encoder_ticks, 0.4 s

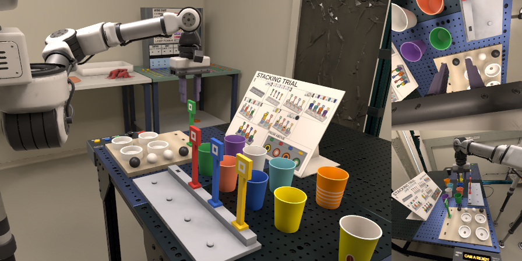R joints -76 106 74 106 70 101 56, 667 153 250, 0 -1 -100, -100 0 0, 33. Torso joints 607. Base. Camera 214 -676 492, 47 81 -35, 87 -49 1
1188,3252,2887,3249,2840,3193,2680,33,607,0,0,2048

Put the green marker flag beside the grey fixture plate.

1220,3233,2935,3062,2909,3206,2849,29,607,0,0,2048
